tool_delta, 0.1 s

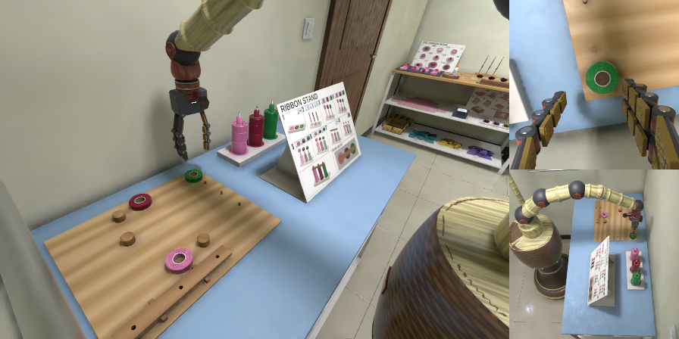R -168 369 662, 1 100 0, -75 1 -66, 70. Base. Camera 1262, 3 55 83, 100 -5 0

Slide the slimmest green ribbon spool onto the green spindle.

R501516531499499500500 B500500500
